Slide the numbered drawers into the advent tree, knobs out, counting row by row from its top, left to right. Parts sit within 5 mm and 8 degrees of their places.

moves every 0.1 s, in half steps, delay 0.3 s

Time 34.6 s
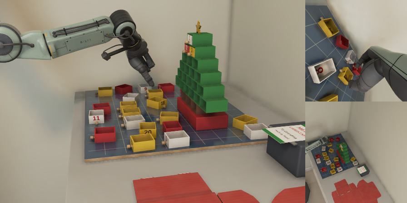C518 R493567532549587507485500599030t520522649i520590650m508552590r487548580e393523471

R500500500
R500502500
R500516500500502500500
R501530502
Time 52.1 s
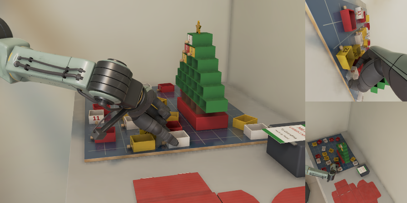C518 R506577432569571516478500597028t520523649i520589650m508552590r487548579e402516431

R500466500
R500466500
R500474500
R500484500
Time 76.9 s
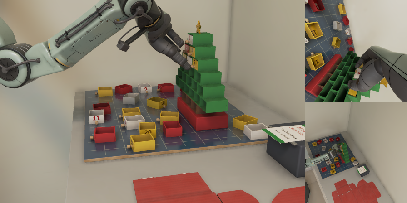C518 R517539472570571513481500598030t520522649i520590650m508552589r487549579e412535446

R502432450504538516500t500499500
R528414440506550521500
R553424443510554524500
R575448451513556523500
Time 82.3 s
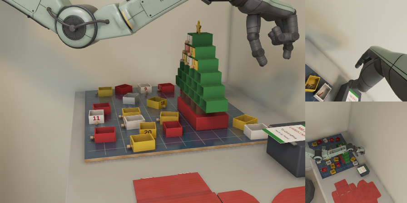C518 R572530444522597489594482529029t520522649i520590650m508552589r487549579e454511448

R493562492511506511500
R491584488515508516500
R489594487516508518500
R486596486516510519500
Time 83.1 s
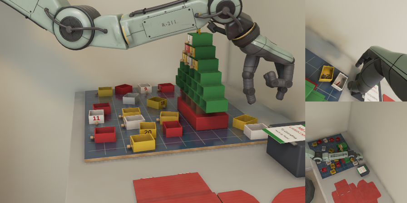C518 R568557441504600502598496519036t520518649i520594650m508552589r487549579e453511445

R497516499
R498502501500500500500
hold
hold
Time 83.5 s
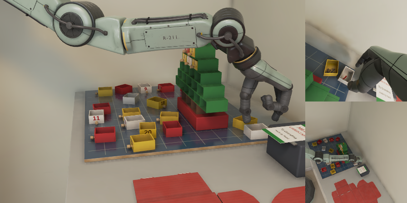C518 R566568440498600508599501515037t520518649i520594650m508552589r487549579e454509443

hold
hold
hold
R500498500
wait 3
R501516502
R501532502
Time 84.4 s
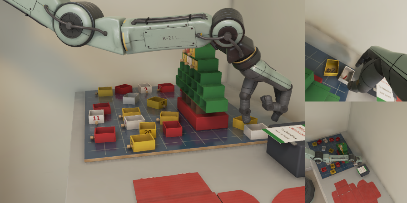C518 R566568440498600508599500515037t520518649i520594650m508552589r487549579e454509443

R500534500501498497500
R500530500
R499524498500500500500
R500512500
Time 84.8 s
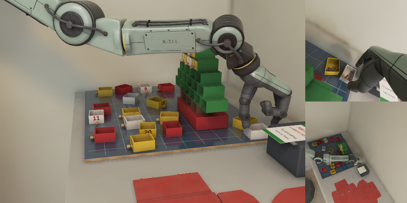C518 R566573440498600509599500516037t520518649i520594650m508552589r487549579e454509443

R500504500
hold
hold
R500502500t500503500i500498500
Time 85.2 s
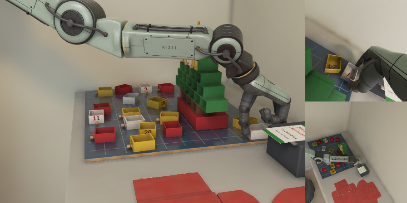C518 R566577440499600509599500516037t520518649i520594650m508552589r487549579e455508442

R500504500t500507500i500495500
hold
Ri500495500
Rt500502500i500497500
Rt500505499i501493499m500500497r500500498
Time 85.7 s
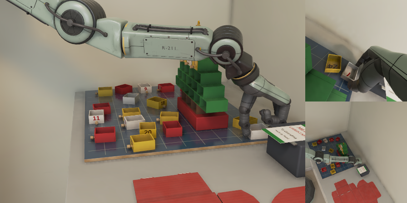C518 R567577440499600509599500516033t520520649i520593650m508552589r487549579e455508442

Rt500510498i501490498m500499496r500500496
R499494503
R499470503t501511499i501490499m500500496r500500496
R499446503m500500496r500500497
R494426513m500500496r500500497
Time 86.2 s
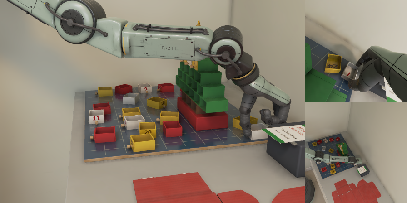C518 R567577440499600509599500516030t519522649i520590650m508552587r487549578e455508442

R489418526m500500496r500501497
R483412539
R479402551m500500496r500501497
R477394561
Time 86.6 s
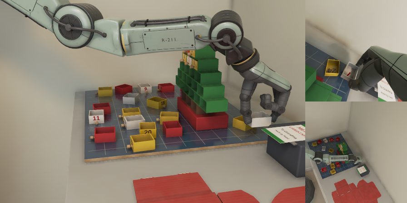C518 R566566441499600509599499516029t520523649i519591650m508552582r487549573e453511443

R474394564m500501497r500501497
R473394567
R473396567
R472398571501496502500
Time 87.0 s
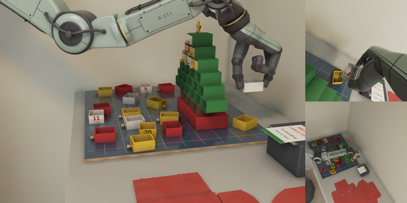C518 R561545452500600509599499516029t520523649i519591650m508552578r487550570e451515449

R467404575501486502500
R462414584501472502500t500510498m500501499r500501499
R453434594501458502500
R445462601501448502500
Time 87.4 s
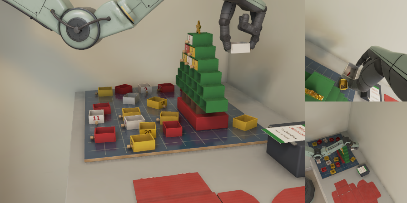C518 R556525465500600509599499516030t520523649i519591650m508553576r487551568e454512456

R440496603501442502500
R438530600501436504500
R440558593501432504500
R444576580501432502500
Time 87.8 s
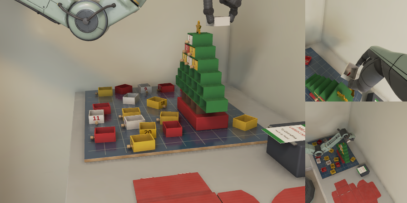C518 R544508486497600508590499544030t519523649i519591650m508554576r487552567e456508462

R448588570501432502500
R453594566503430503500
R453598561503430503500
R453600560501432502500
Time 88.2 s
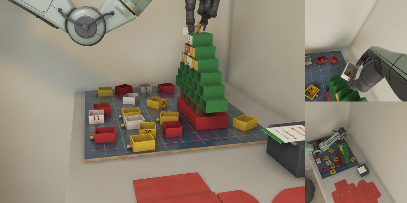C518 R531519506493600504558500582030t519523649i519591650m508554575r487552567e453513469

R453602560501434502500
R454604559501438502500
R457606556501442502500
R463598547502450499500
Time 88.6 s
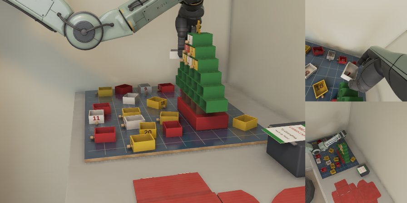C518 R520540520491600500508501600030t519523649i519591650m508554575r487552567e450516475

R473586534502462499500
R482570520500476500500
R491550510500486500500
R499532503501494497500
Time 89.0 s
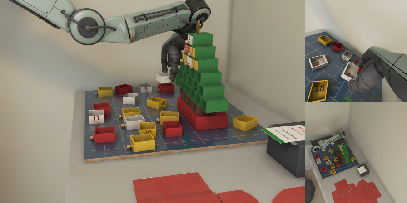C518 R510564532490599496464500593030t519523649i519591650m508554575r487552567e450514483

R500518500
R500510500
hold
hold
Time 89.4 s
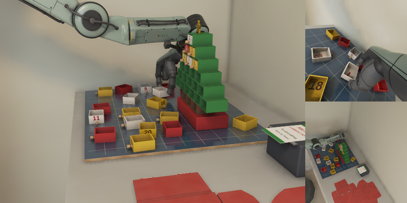C518 R508575535490599495452500588030t519523649i519591650m508554575r487552567e451510487

Rt501508499i501491499
R499500498t500503500i500497500
Rt500499500i500501500
hold
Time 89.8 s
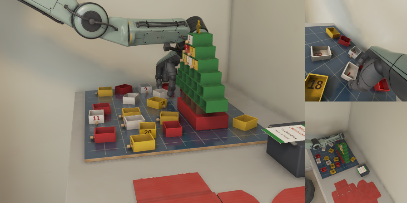C518 R508577535491600495452500588030t519523649i519591650m508554575r487552567e451510487

Rt500499500i500501500
Rt500499500
Rt500498500i500502500
Rt500496500i500504500
Rt500497500i500503500
Ri500501500m500499506r500498505
R500498500m500499507r500497508
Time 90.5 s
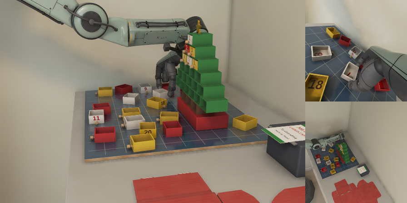C518 R508577535491600495452500588034t519520649i519593650m508554575r487552567e451510486

R500490500m500500507r500498509
R500478500m500500507r500499507
R500468500m500500506r500500505
R500464500m500499506
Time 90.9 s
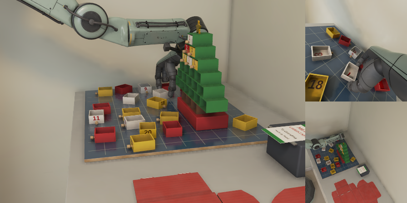C518 R508577535491600495453500588038t519518649i519596650m508553580r487550571e451510486

R500476500
hold
hold
R498500501501510497500t500501500i500498500
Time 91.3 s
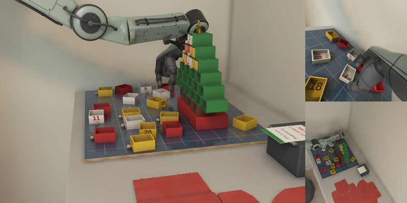C518 R508571535492600495452500588038t519517649i519595650m508553588r487549579e450511486

R496498501503522492500t500505500i500495500
R494500500504528490500i500495500
R492500501504532488500t500502500i500497500
R492500501504534488500t501506499i501493499m500500498r500500498
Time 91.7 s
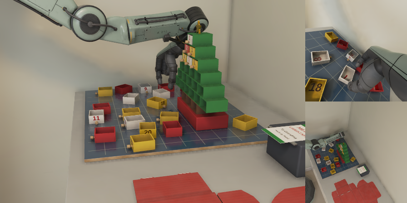C518 R508570535492600496455500589037t519517649i519595650m508552590r487549579e449513486

R492500501503536486500t500501500i500499500m499500500r500499501
R492500501502542482500t500503500i500496500r500499500
R491500504501546480500t500499500i500502500m500500501r500500501
R489500504498552479500t500499500i500501500
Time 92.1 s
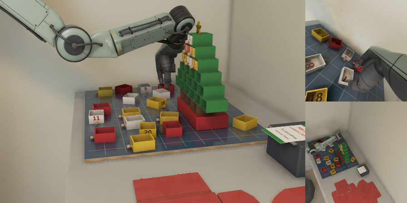C518 R507570535501600500478500598030t519522649i519590650m508552589r487549579e438527481

R488500507495558476500
R490500508493558477500
R490500508491558478500
R492500507487556479500
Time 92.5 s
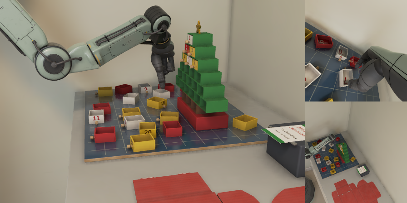C518 R505569536515599497514501599028t520523648i520589650m508552589r487548579e422540479

R493500509486552480500
R493500509484550482500
R493500509483550485500
R495500509484544487500
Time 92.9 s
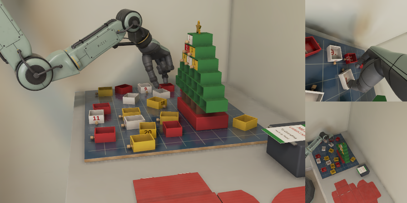C518 R504569536525595484552501586029t519523649i520589650m508552589r487549579e407547481

R497500508488532492500
R498500505491518495500
R498502501495508498500
hold
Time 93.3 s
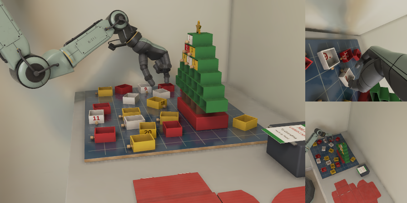C518 R502569537526589464580500560029t519523649i520589650m508552589r487549579e403546487

hold
hold
R499516503
R499530503
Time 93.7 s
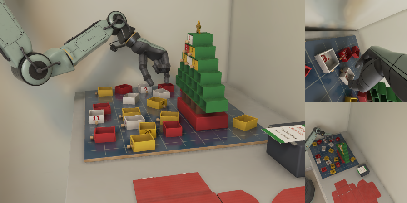C518 R502569537524587456587500549029t519523649i520589650m508552589r487549579e403545490

R498534501
R499530498
R499522498
R500514500
